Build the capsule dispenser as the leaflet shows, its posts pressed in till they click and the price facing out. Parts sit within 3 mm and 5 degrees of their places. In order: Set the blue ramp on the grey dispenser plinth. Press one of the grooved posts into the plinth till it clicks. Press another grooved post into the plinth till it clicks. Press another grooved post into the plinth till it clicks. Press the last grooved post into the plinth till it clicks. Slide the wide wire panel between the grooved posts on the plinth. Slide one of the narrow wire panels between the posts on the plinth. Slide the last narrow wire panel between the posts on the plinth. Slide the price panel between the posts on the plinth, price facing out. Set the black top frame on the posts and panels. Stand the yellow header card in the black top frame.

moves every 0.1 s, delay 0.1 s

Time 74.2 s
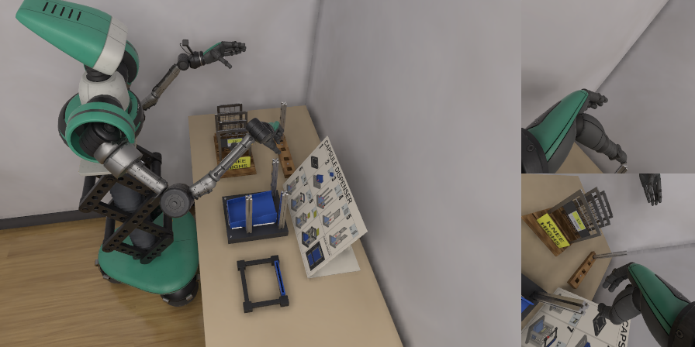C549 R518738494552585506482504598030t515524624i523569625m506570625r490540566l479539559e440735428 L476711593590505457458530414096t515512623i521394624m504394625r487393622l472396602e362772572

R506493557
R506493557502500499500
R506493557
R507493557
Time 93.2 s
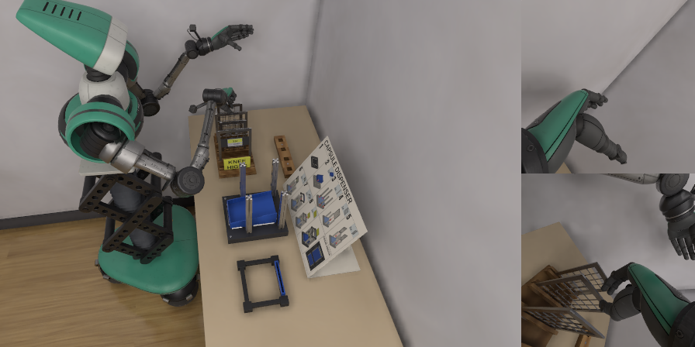C549 R471753554542589519477491597012t515533624i524559626m506560625r490540566l479539559e441741446 L485696602593497463465529411096t515512623i521394624m504394625r487393622l472396602e376768584

Rt500503500i500494500m500495500
R500500500t500503501i500494500m500494500
Rt500504501i500495500m500494500
Rt500505500i500498500
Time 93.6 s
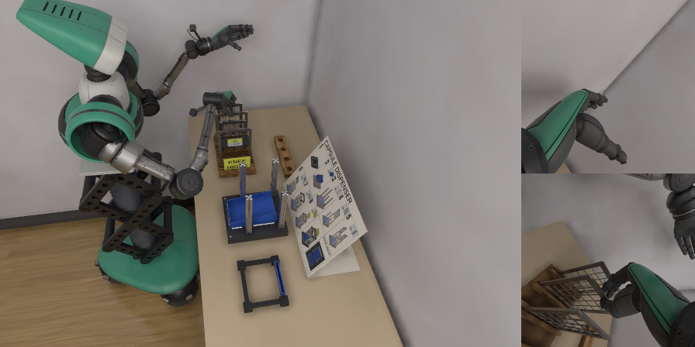C549 R471755554542589519477491597002t515536625i524553626m506553626r490540566l479539559e441742446 L485696602593497463465529411096t515512623i521394624m504394625r487393622l472396602e376768584

R500500500t502521491i497489495m499491494r500500499l500500499
Rt506540476i494479488m498482487r500500497l500500497
Rt510552459i492473482m497475480
Rt509551461m497476482r500500497l501500497
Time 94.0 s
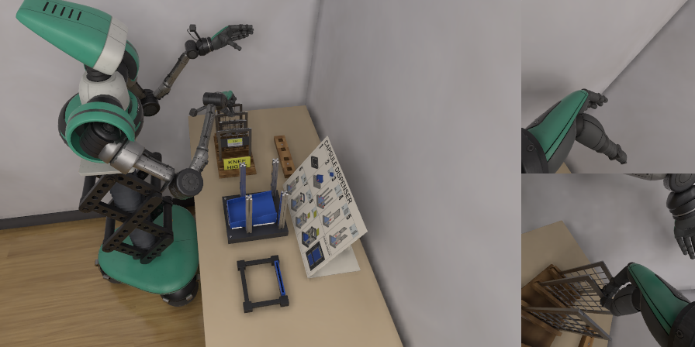C549 R471756554542589519477491597000t515539624i523551626m506551624r490540564l479540557e441742446 L485696602593497463465529411096t515512623i521394624m504394625r487393622l472396602e376768584

Rt509550462i491471482m497474482r500500497
Rl501501498
Rr500500497l500500498
hold
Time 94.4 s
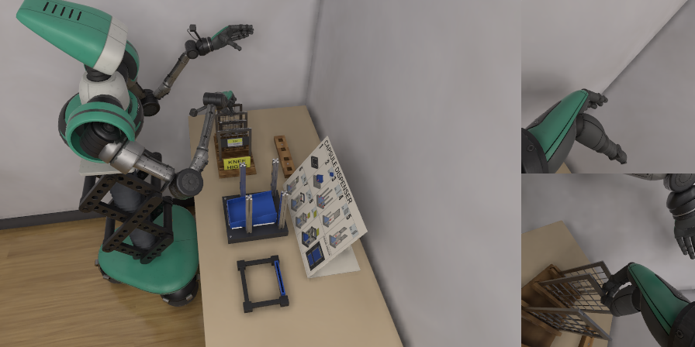C549 R471756554542589519476491597000t515540623i524551626m506552625r490540560l479540554e441742446 L485696602593497463465529411096t515512623i521394624m504394625r487393622l472396602e376768584

R500499499r500501497l500500498
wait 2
Rr499501499l500501499
hold
R499494500
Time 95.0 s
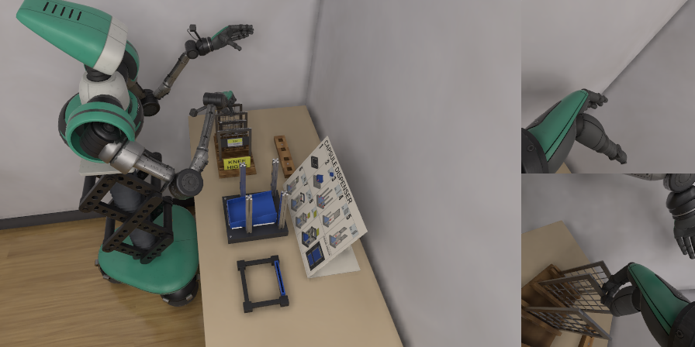C549 R471755554542589519477491597000t515540623i524551626m506551625r490541557l479541552e441742446 L485696602593497463465529411096t515512623i521394624m504394625r487393622l472396602e376768584

R499484500i490470482r500501499l500501499
R499473500
R500466500
R500458500
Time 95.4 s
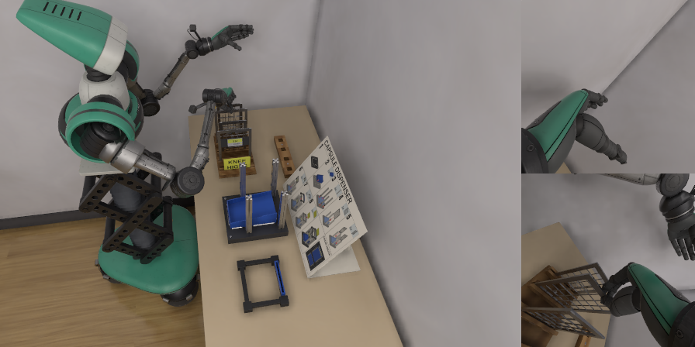C549 R471748554542589519476491597000t515540623i524551626m506551625r490542556l478542551e443738448 L485696602593497463465529411096t515512623i521394624m504394625r487393622l472396602e376768584

R499450500
R499444499
R500442499
R502442496500502500500
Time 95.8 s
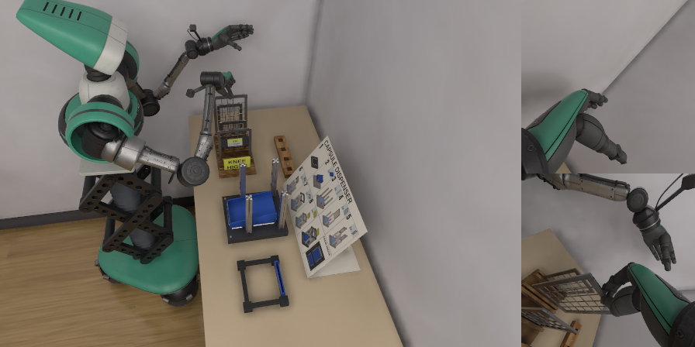C549 R471727554542589519477491597000t515540623i524551626m506552625r490542556l478542551e449728453 L485696602593497463465529411096t515512623i521394624m504394625r487393622l472396602e376768584

R504444490500505500500
R509449481500509500500
R514456472500514500500
R518466464500518500500
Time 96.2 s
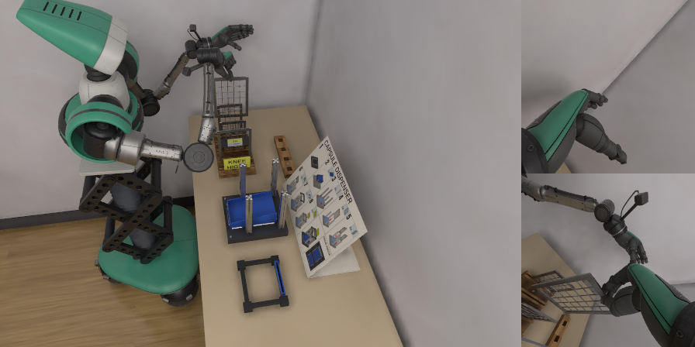C549 R473705549544589515485491598000t515540623i524551626m506552625r490542556l478542551e453716454 L485696602593497463465528411096t515512623i521394624m504394625r487393622l472396602e376768584

R520476461500519500500
R521485460500520500500
R521491461500520500500
R521494461499520500500
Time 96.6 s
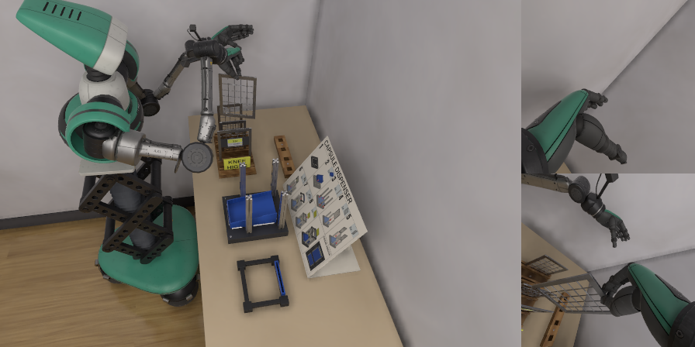C549 R482696532546589503513490599000t515540623i524551626m506552625r490542556l478542551e453712445 L485696602593497463465529411096t515512623i521394624m504394625r487393622l472396602e376768584

R521494460499520500500
R521495460500520500500
R521495461500520500500
R521495461500520500500
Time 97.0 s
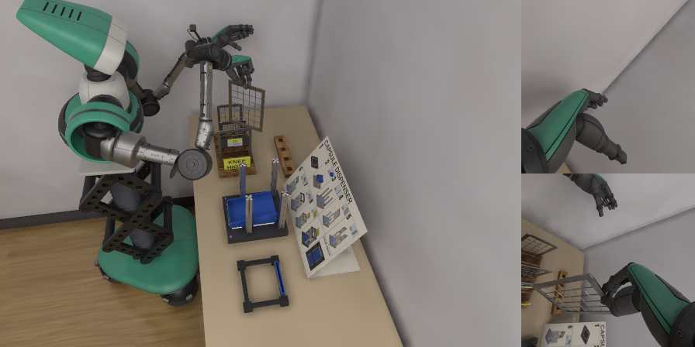C549 R491694515545589490540490591000t515540623i524551626m506552625r490542556l478542551e452710437 L485696602593497463465529411096t515512623i521394624m504394625r487393622l472396602e376768584

R521495461500520500500
R521495460499520500500
R522495460499520500500
R522494460500520500500
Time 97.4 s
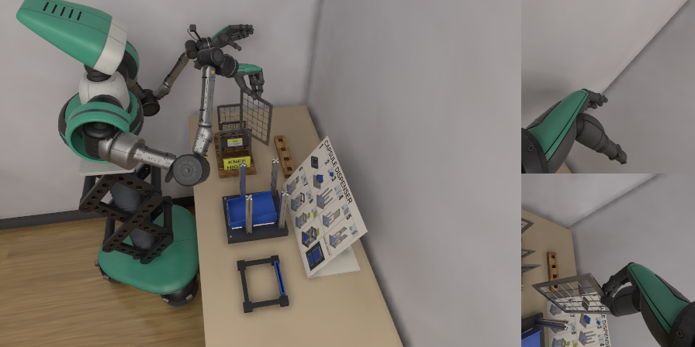C549 R500692498540589477564491576000t515540623i524551626m506552625r490542556l478542551e450708430 L485696602593497463465529411096t515512623i521394624m504394625r487393622l472396602e376768584

R521495461500520500500
R522495461500520500500
R522495461499520500500
R522495461499520499500
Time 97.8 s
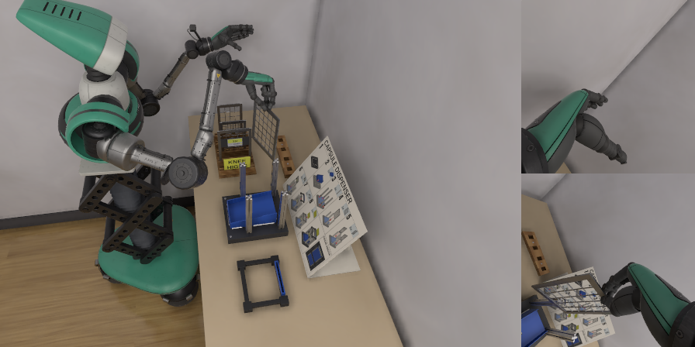C549 R508691481531589467583491555000t515540623i524551626m506552625r490542556l478542551e449705426 L485696602593497463465529411096t515512623i521394624m504394625r487393622l472396602e376768584

R521495461500520500500
R520498463500518500500
R517504469500515500500
R512512479499510499500
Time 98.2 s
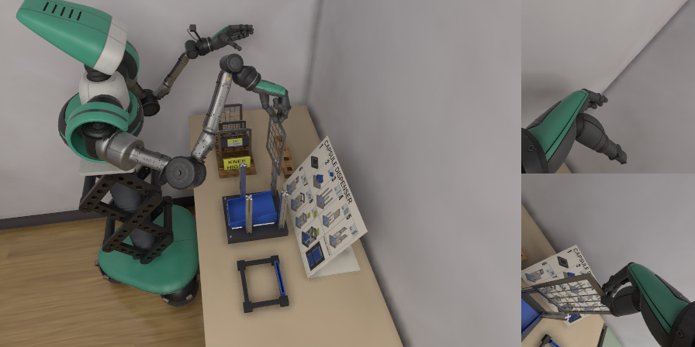C549 R517690465521589460595491530000t515540623i524551626m506552625r490542556l478542551e448703424 L485696602593497463465529411096t515512623i521394624m504394625r487393622l472396602e376768584

R506518489499506499500
R502516496t509549463i490469481r500501500
R500509500500500500500
hold
